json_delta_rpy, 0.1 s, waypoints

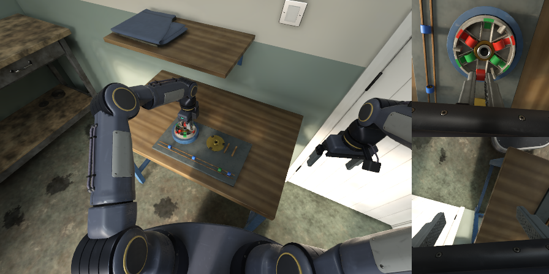R 367 -357 261, 0 0 -100, 0 100 0, 110. L 620 139 98, -1 0 -100, 94 -34 -1, 13. Base. Camera 47 6 785, 60 6 -80, 10 -100 0

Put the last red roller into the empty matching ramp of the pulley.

{"left": {"position": {"x": 3.4, "y": 1.7, "z": -5.3}, "rotation": {"roll": 0.0, "pitch": -0.3, "yaw": -1.6}, "grip": 0.08}, "base": {"forward": -0.3, "left": 0.2, "turn_left": 0.0}}
